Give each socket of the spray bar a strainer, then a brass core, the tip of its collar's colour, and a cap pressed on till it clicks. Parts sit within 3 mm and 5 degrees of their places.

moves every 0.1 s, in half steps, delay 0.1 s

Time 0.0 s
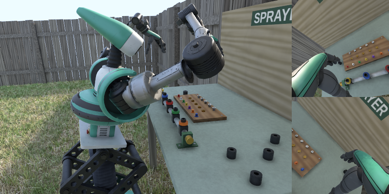C517 R565530482499600500595501533096t515488623i521606624m504606625r487607622l472604602e539516395 L513525566500600501406500467096t515512623i521394624m504394625r487393622l472396602e433531593

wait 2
Li501500500r500511501l500502501
Li502500500m501500500r500542494l502524507
Li502500500m502500500r502563467l506554496
Lr503550448l507561468
Ll505538455
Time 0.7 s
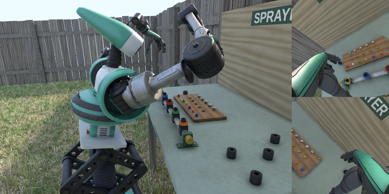C517 R565530482499600500595501533096t515488623i521606624m504606625r487607622l472604602e539516395 L513525566500600501406500467096t515512623i523395624m505394625r488438613l474424609e433531593

Ll501511465
Ll500500486
Li501502501r500500495l500499494
R503500486 L506506505t500494501i500509501m500506500
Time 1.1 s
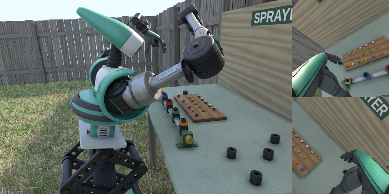C517 R565530482499600500595501533096t515488623i521606624m504606625r487607622l472604602e539516395 L513525566500600501406500467096t515512623i523394624m506394625r490460571l478462563e433531593

R509500467 L515518514t500489501i500514501m500512500
R515500441 L529532524t500489501i500512500m500512500
R521500418 L540544533500498500500t500488500i500510500m500512500
R524498401 L547552540t500487500i500511500m500512500
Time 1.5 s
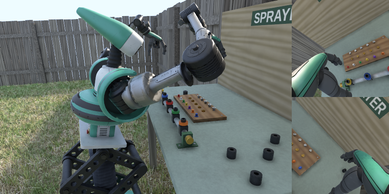C517 R567530475499600500595501533096t515488623i521606624m504606625r487607622l472604602e538518390 L516529569500600501406500467081t515502624i523408626m506404625r490460566l479461560e433533594

R526498397 L548556542t500487500i500511500m500512500
R525498395 L550556544500498500500t500487500i500511500m500512500
R524500398 L550556544t500489500i500505500m500511500
R526500397e459528441 L551556545t500497500i500505500m500505500
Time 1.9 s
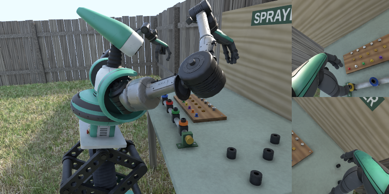C517 R572530455499600500595501533096t515488623i521606624m504606625r487607622l472604602e532526375 L526540577499600500406500466052t515487624i523421626m506419625r490460566l479461560e434536594

R526500397 L550556544501498497500t500498500m500503500
R525498395 L548556545
R525500395499500498500 L548556545t500490499i500505499m500506499r500499498l500499498
R524500398 L551556545500498500500t500499500i500501500m500501500r500499500l501500500
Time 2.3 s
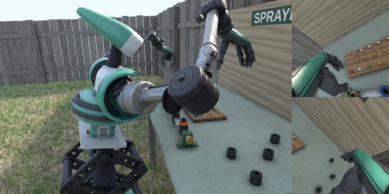C517 R577530433499600500595501533096t515488623i521606624m504606625r487607622l472604602e524532364 L536552586500600500406500465041t515482624i523426626m506426625r490460566l479461560e437538595

R525500402 L552556544t500493499i500503499m500503499r500500499l501500499e522496500
R521500418 L550556544t500503500i500498500m501498500r500500501l500500501
R516500435 L550554544
R510498462 L550558544502498499500m500498501
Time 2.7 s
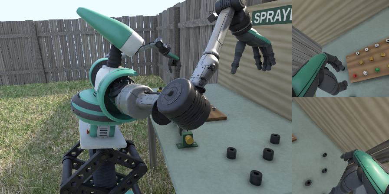C517 R582530414500600500594500533096t515488623i521606624m504606625r487607622l472604602e517538358 L547563595499600500406499465032t515476624i523429625m506429625r490460565l479461559e442538595

R504498485 L550558544
L547556543501498497500
L544554540499498498500
L537546533
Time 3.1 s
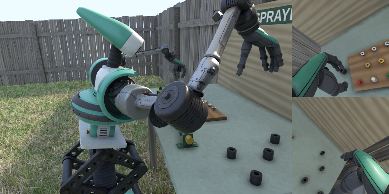C517 R583530409500600500594500533096t515488623i521606624m504606625r487607622l472604602e516539357 L557575604499600500407500464038t515480624i523427625m506427626r490460566l478461560e450539595

L529536524
L517522515
hold
L501500502502498499500
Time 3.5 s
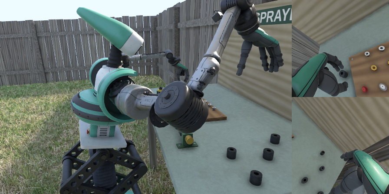C517 R583530409500600500595500533096t515488623i521606624m504606625r487607622l472604602e516539357 L564584609499600500407499463038t515480624i523427625m506427626r490460566l478461560e456540594

L500498500
hold
hold
hold
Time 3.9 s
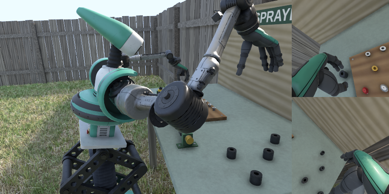C517 R583530409500600500595500533096t515488623i521606624m504606625r487607622l472604602e516539357 L564584610500600500407500463038t515480624i523427625m506427626r490460566l478461560e456540594

B499500498
B490501488
B474504471
B459507453
B449509442
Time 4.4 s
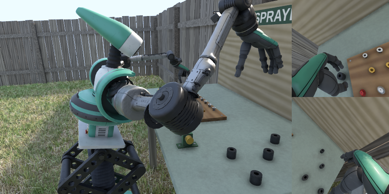C517 R579531404499600499596501529096t515488623i521606624m504606625r487607622l472604602e508539353 L566585605499600500406499466038t515480624i523427625m506427626r490460566l478461560e456540593

B447509440
B452509446
B465506460
B482503478
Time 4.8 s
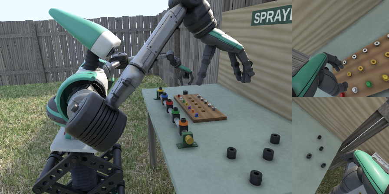C517 R543530379501600500599499513096t515488623i521606624m504606625r487607622l472604602e468539342 L564582579500600501402500482038t515480624i523427625m506427626r490460566l478461560e456540586

hold
hold
hold
hold
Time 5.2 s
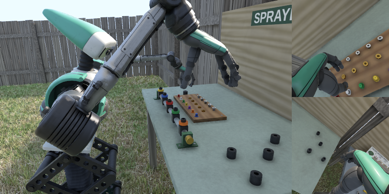C517 R537530375500600500600500509096t515488623i521606624m504606625r487607622l472604602e459539340 L565584575500600500401500485038t515480624i523427625m506427626r490460566l478461560e456540585

hold
hold
hold
hold
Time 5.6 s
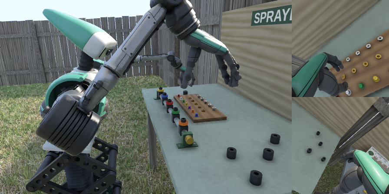C517 R536530375500600500600500509096t515488623i521606624m504606625r487607622l472604602e459538340 L564583574500600500401500486038t515480624i523427625m506427626r490460566l478461560e456540585

hold
hold
L512514506500502500500
L529534517
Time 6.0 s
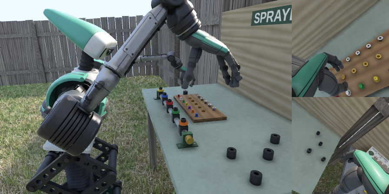C517 R536530375500600500600500509096t515488623i521606624m504606625r487607622l472604602e459539340 L565584574500600500401500486038t515480624i523427625m506427626r490460566l478461560e456540585

L547558526500504500500
L559570532500506500500
L563578534502506499500
L560574534501506497500
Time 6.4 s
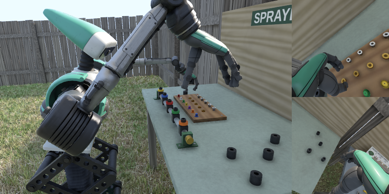C517 R536530375500600500600500509096t515488623i521606624m504606625r487607622l472604602e459539340 L573594579499600500401499489038t515480624i523427625m506427626r490460566l478461560e464543581

L548562527501506497500
L534544521
L517524510
L506512505
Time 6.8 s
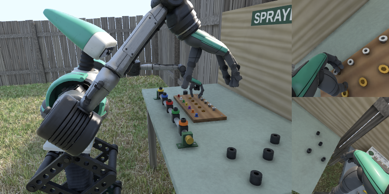C517 R536530374500600500600500509096t515488623i521606624m504606625r487607622l472604602e459539340 L583606584500600500400500493037t515480624i523427625m506429625r490460566l478461560e476550573

Lm500498500
hold
L501500504m500498500
L504500509500490500500
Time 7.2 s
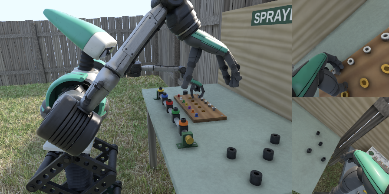C517 R536530375500600500600500509096t515488623i521606624m504606625r487607622l472604602e459539340 L584608584500600500400500493038t515480624i523427625m507427625r490460566l478461560e477551572

L509500513500482500500
L509500516500476500500
L509500513500478500500
L506498508500486500500m500501500
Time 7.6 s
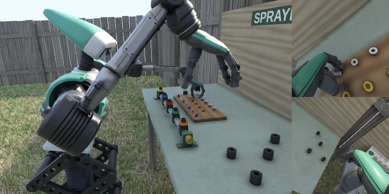C517 R536530375500600500600500509096t515488623i521606624m504606625r487607622l472604602e459539340 L586608587500600500402500482039t515480624i523427625m507425625r490460566l478461560e478551570

hold
hold
hold
hold
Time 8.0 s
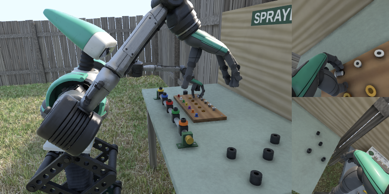C517 R536530375500600500600500509096t515488623i521606624m504606625r487607622l472604602e459539340 L586608588500600500403500476039t515480624i523427625m506426625r490460566l478461560e479551569

hold
hold
hold
hold
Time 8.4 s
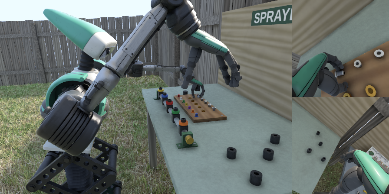C517 R536530375500600500600500509096t515488623i521606624m504606625r487607622l472604602e459539340 L586608588500600500403500476039t515480624i523427625m506426625r490460566l478461560e479551569

hold
hold
hold
hold
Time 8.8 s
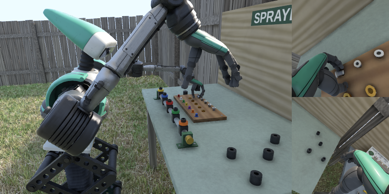C517 R536530375500600500600500509096t515488623i521606624m504606625r487607622l472604602e459539340 L586608588500600500403500476039t515480624i523427625m506426625r490460566l478461560e479551569

hold
hold
L500486500t500502500i500498500m500499500
L500472500e498480501
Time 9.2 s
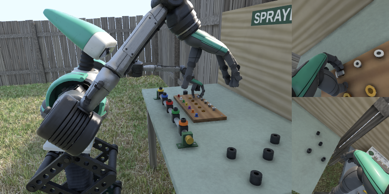C517 R536530375500600500600500509096t515488623i521606624m504606625r487607622l472604602e459539340 L586608588500600500403500476039t515480624i523427625m507426625r490460566l478461560e479551569

L499456498
L499448498
L500450500
L500464500
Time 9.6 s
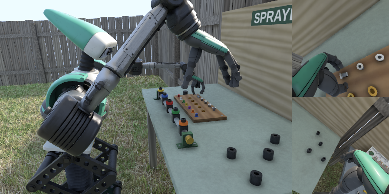C517 R536530375500600500600500509096t515488623i521606624m504606625r487607622l472604602e459539340 L586600588500600500403500476042t515482624i523425625m507425625r490460566l478461560e479547569

L500482500
hold
hold
hold
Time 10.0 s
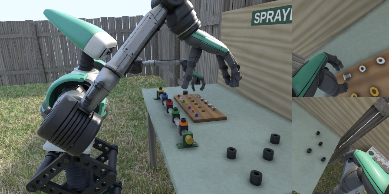C517 R536530375500600500600500509096t515488623i521606624m504606625r487607622l472604602e459539340 L586596588500600500403500476042t515482624i523425625m507425625r490460566l478461560e479545569

Lt500503501i500495501m499504498
Lt500512502i497485502m499517488
Lt500522501i495480501m499530468
Lt500524499i494477498m500525459
Lt500518497i494484497m501512465
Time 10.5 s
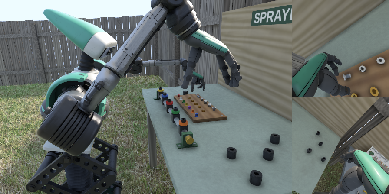C517 R536530375500600500600500509096t515488623i521606624m504606625r487607622l472604602e459539340 L586596588500600500403500476055t515499626i520407627m505451602r490460566l478461560e479545569

Lm501502485
Lm501501494
Lm500500496
Lt500498501i500503501
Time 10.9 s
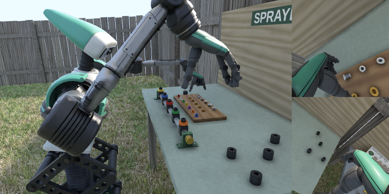C517 R536530375500600500600500509096t515488623i521606624m504606625r487607622l472604602e459539340 L586596588500600500403500476070t515512623i515396624m506457577r490460566l478461560e479545569

L499494498t500492501i500508501
L499490498t500488501i500512501
L499486498t500487501i500509500
L497484499i500505498
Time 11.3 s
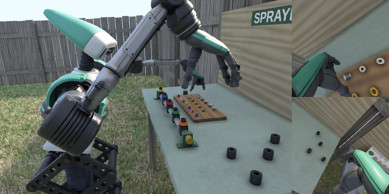C517 R536530375500600500600500509096t515488623i521606624m504606625r487607622l472604602e459539340 L586595588500600500403500476056t515503624i515408627m506456574r490460566l478461560e479545569

L496480498i500507490
L498480497t500499497i500511483
L498480497t501495493i501510484
L498480497500502500500t501490486i502509491
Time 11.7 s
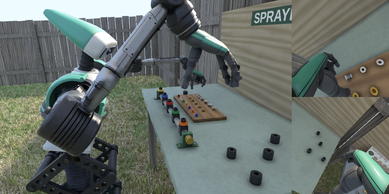C517 R536530375500600500600500509096t515488623i521606624m504606625r487607622l472604602e459539340 L586591587500600500403500476042t515495624i515420613m506456574r490460566l478461560e478543570

L496480498t501490484i501503497
L497480499t500490488i500504499
L499480498t499500500i500503499
L498480497t499495502i501510498m500500498r500500498l501500498
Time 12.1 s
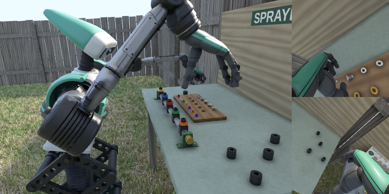C517 R536530375500600500600500509096t515488623i521606624m504606625r487607622l472604602e459539340 L585587587500600500403500477026t516482608i516426607m506456574r490460566l478461560e478542570

L498480497t500498498i500500501m500500501r499500500l501500500
L497480499500502500500t501499496m500500501
L498480497i499496501r500500501l500500501
L498482497t501498499
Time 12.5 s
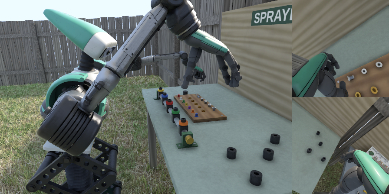C517 R536530375500600500600500509096t515488623i521606624m504606625r487607622l472604602e459539340 L585583586500600500402500478024t516481607i517428608m506456574r490460566l479461560e477541570

L498480497
L498480497
L498480497
L498482497500502500500
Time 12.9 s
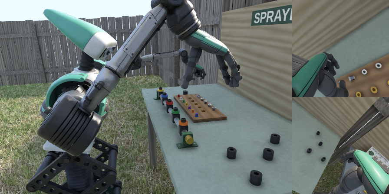C517 R536530375500600500600500509096t515488623i521606624m504606625r487607622l472604602e459539340 L585579586500600500402500478021t517479606i517428608m506456574r490460566l479461560e477539570

L496486498
L497490499
hold
hold
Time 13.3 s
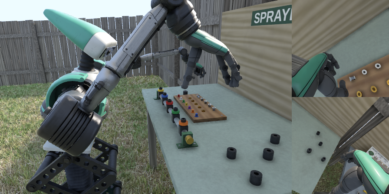C517 R536530375500600500600500509096t515488623i521606624m504606625r487607622l472604602e459539340 L584577585500600500402500479021t517479606i517428608m506456574r490460566l479461560e477538570

hold
L499500498 B502502500
B509508501
B518516502
B526522502
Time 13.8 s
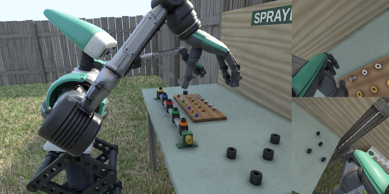C517 R537530375500600500600500510096t515488623i521606624m504606625r487607622l472604602e460539341 L585576586500600500402500479021t517479606i517428608m506456574r490460566l479461560e478538572

B528524502
B525521502
B517515502
hold
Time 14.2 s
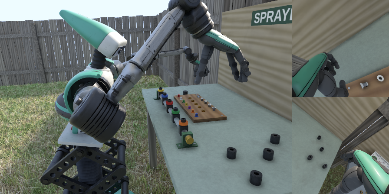C517 R549530388499600499599501510096t515488623i521606624m504606625r487607622l472604602e471539352 L595578599500600500402500478021t517479606i517428608m506456574r490460566l479461560e487538582

hold
hold
hold
hold
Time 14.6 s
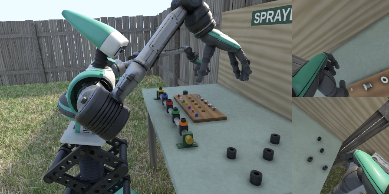C517 R549530388500600500599500510096t515488623i521606624m504606625r487607622l472604602e472539353 L595576599500600500402500478021t517479606i517428608m506456574r490460566l479461560e488538584

hold
hold
hold
L499496498
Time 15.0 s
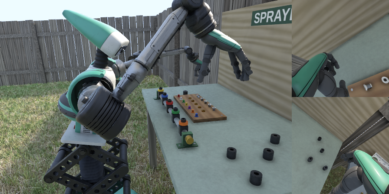C517 R550530389500600499599500510096t515488623i521606624m504606625r487607622l472604602e472539354 L596577600500600500402500478021t517479606i517428608m506456574r490460566l479461560e488538584

hold
hold
L497508499494500499500
L492520496488502496500
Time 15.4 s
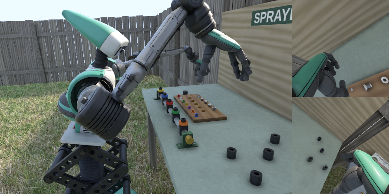C517 R549530389500600500599500510096t515488623i521606624m504606625r487607622l472604602e472539353 L596577600500600500402500478021t517479606i517428608m506456574r490460566l479461560e488538584

L488540494479504495500
L486556490472506495500
L485566489468506496500
L484570487467506494500
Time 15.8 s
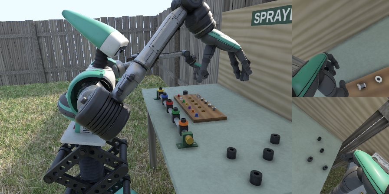C517 R549530389500600500599500510096t515488623i521606624m504606625r487607622l472604602e472539353 L594584598503599487402500480021t517479606i517428608m506456574r490460566l479461560e485543588

L484568487468506493500
L482566488468506493500
L486556490469506494500
L489546495475504495500
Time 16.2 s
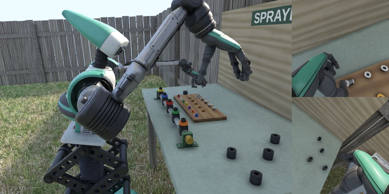C517 R549530389500600500599500510096t515488623i521606624m504606625r487607622l472604602e472539353 L591598594505593464401500485021t517479606i517428608m506456574r490460566l479461560e481552591

L495528496483502497500
hold
L499500498
hold
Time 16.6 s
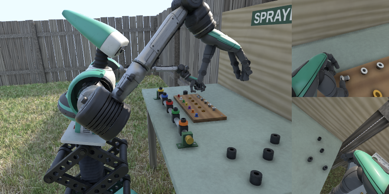C517 R549530389500600500599500510096t515488623i521606624m504606625r487607622l472604602e472539353 L589605593506588452401500487021t517479606i517428608m506456574r490460566l479461560e481557591

hold
L500506500
L499516496
L499528496
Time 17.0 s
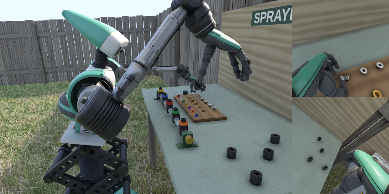C517 R549530389500600500599500510096t515488623i521606624m504606625r487607622l472604602e472539353 L589605593506588453401500487021t517479606i517428608m506456574r490460566l479461560e481557591

L501536497e504508495
L500536500
L500526500
L499518498
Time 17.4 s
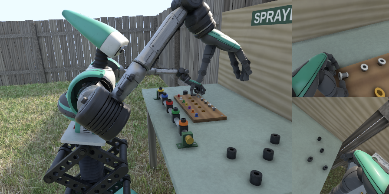C517 R549530389500600500599500510096t515488623i521606624m504606625r487607622l472604602e472539353 L589611592506588453401500487021t517479606i517428608m506456574r490460566l479461560e482559590

hold
hold
hold
Lt500495500i500505500
hold
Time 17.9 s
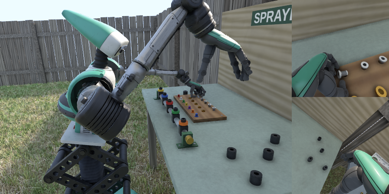C517 R549530389500600500599500510096t515488623i521606624m504606625r487607622l472604602e472539353 L589614592506588453401500487021t517479606i517428608m506456574r490460566l479461560e482560590

Li500505500
Lt500498500i500505500
Li500505500
Lt501498500i501505500
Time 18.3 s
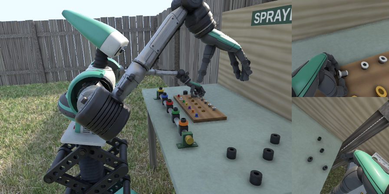C517 R549530389500600500599500510096t515488623i521606624m504606625r487607622l472604602e472539353 L589614592506588453401500487013t517474606i517434608m506456574r490460566l479461560e482560590

Lt501497500i501505500
Lt500496500i500505500
Lt499500500i500501500
Lt500499499i501502498m500500499r500500499l500500499
